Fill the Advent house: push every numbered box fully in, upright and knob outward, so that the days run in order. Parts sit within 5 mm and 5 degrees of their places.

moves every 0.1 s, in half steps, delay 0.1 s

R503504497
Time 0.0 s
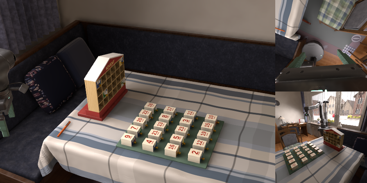C531 R376691522500600500513500401110e301605562

hold
R503504499e479484509
Re482474507
Re486466507
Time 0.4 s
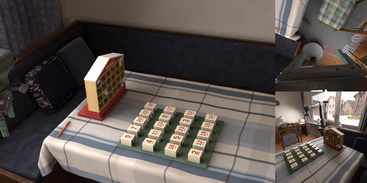C531 R376691522500600500513500401110e302604562

Re489464506
Re489462506
Re487466505
R503502497e486470507
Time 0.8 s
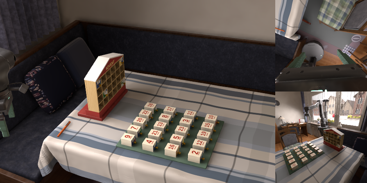C531 R376691522500600500513500401110e304598561

Re482478507
hold
hold
hold
hold
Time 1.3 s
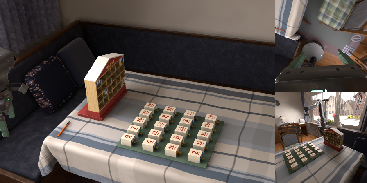C531 R376691522500600500513500401110e305595560

hold
B502498503
B507493510
B514486520
B522479530
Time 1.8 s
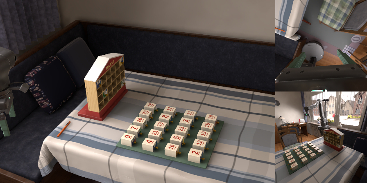C531 R377690523500600500514500401110e307595560

B529472538
B535466544
B540462552
B545459560
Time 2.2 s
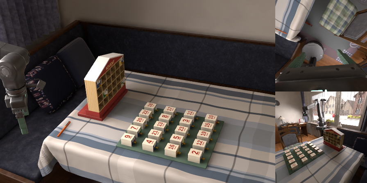C531 R394690525501600500525500403110e322595556

B550457568
B551455568
B549454567
B549455567
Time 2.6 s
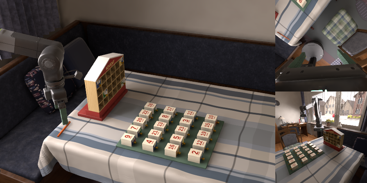C531 R425691538500600500543500410110e346595553

B548457565
B545459562
B542461557
B539463551
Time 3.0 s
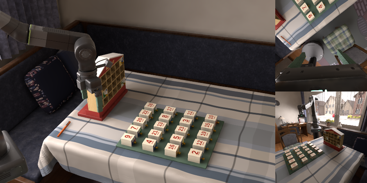C531 R453691556499600500560500420110e370595554

B532470544
B525476536
B518482527
B512488517
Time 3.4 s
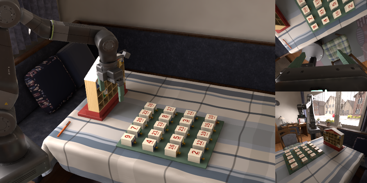C531 R468691571500600500571500429110e385594557

B505495507
hold
hold
hold
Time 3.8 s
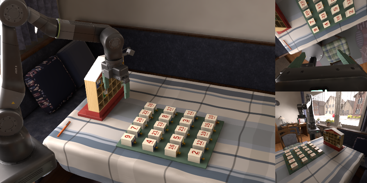C531 R472691575500600500573500431110e389594558

hold
hold
hold
hold
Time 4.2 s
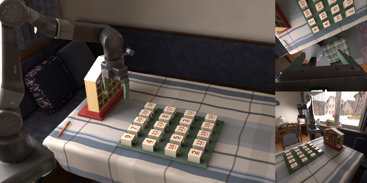C531 R471691575500600500573500431110e389594559

B508500500
B522501500
B533501500
B534501500
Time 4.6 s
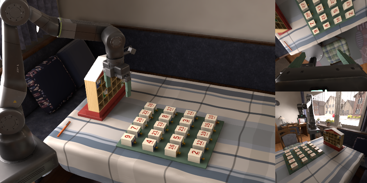C531 R475690578500600500573500431110e391594561

B523500500
hold
hold
hold
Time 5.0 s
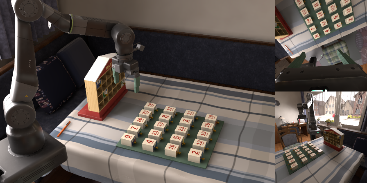C531 R481691585500600500573500431110e398594569

hold
hold
hold
hold
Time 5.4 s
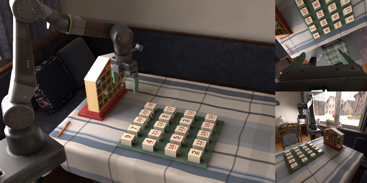C531 R480691585500600500573500431110e398594569

R499486503502492499496
R501472506503484496500
R506470515504482495500
R510480524507480496500
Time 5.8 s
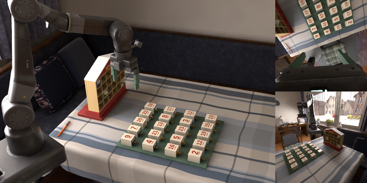C531 R481687586502600501578500437110e397594568

R518504534507474496500
R518526538508468494496
R514542531511466494500
R508552519511466494496
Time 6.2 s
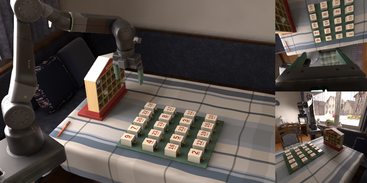C531 R485689593504600508589500455102e399594570

R503556510512464496500
R498554505512464496496
R497552504512464496500
R495552503512464498496
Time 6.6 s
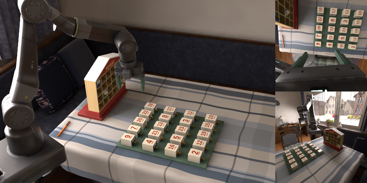C531 R486700595503598517598500480094e404596571

R496552502512464498500
R496550502511464499496
R495550503512464501500
R496550505513464502496
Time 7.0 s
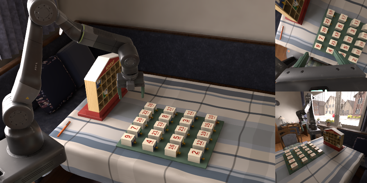C531 R485711596498596526600500508086e412599572

R495550503513464502500
R494550501511464503496
R494548501511464503500
R494550501511464503496
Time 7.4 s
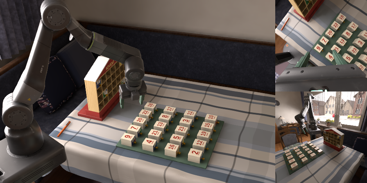C531 R485722596487594533594501535078e422604573

R492550502511464503500
R494550501510464506496
R493552499508464507500
R493554499508464507496
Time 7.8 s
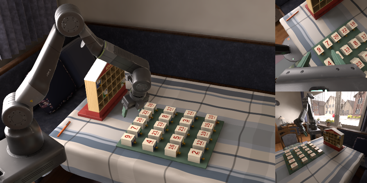C531 R484733597474590535581500559070e434611574

R492554498508464507500
R492556498508464507496
R492558498507466510500
R493558499507466510496
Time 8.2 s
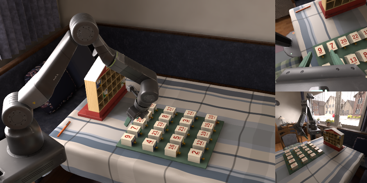C531 R483745596460586531561500579062e445622577

R495554498506470506500
R494548497503476505497
R495536498503482505500
R497528499502486504500
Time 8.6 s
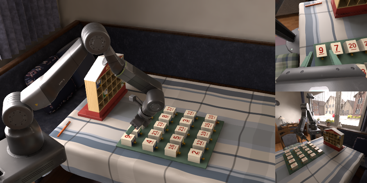C531 R482756596449582525544500590055e455633581

R497520499
R497514499500498500500
hold
hold
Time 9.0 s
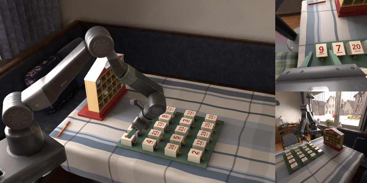C531 R482760596446581523539500592055e458638582

hold
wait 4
R496502500
hold
hold
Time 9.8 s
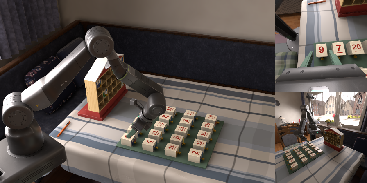C531 R481760596446581523539500592055e458638582

hold
R493518504
R488538507
R489552506
R496554500
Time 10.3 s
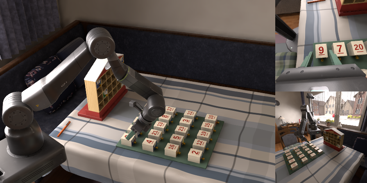C531 R480764596446581523539500592055e459640583

R497546499
R497532499
R497516499
hold
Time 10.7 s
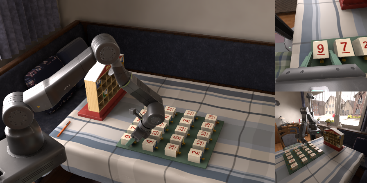C531 R480774597446581523539500592055e463647585

hold
R498500501500500500496
hold
hold
hold
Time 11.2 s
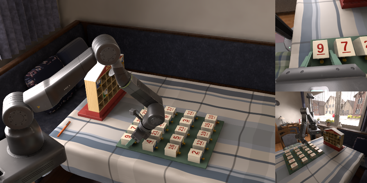C531 R480774597446581523539500592055e463647585

R497502499500500500496
hold
R497500499500500500496
R498500501
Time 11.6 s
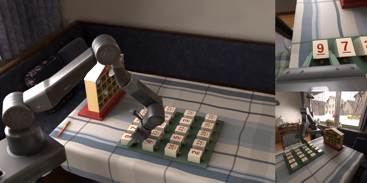C531 R480774597446581523539500592047e463647585

R498500501499500498496
hold
hold
hold
R497478499
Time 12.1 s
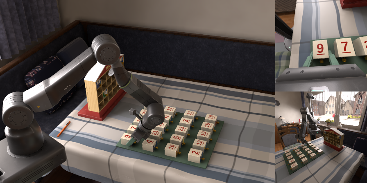C531 R480774597447582522539500592045e463647585

R497454499
R497432504
R498422510
R500428525501500502500
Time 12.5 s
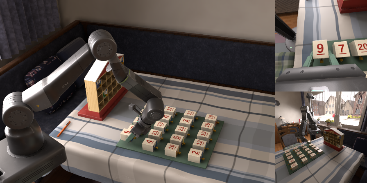C531 R480765597447582523539500592045e459640584

R503442544
R510454570
R511458589
R511460598
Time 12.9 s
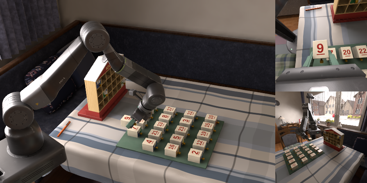C531 R481752606446581523539500592045e453633587

R510464601
R510468604
R508472604
R505476604
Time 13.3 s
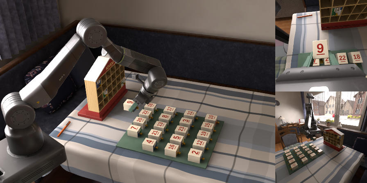C531 R484743628446581522539501592045e449633597

R501480604
R490482600
R480484594
R469488578
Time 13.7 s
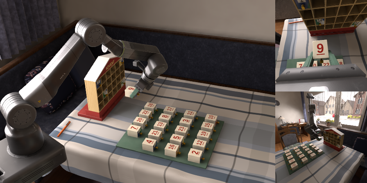C531 R484738651446581522539501592045e446637608

R461492559
R463496538
R468500521
R478502509
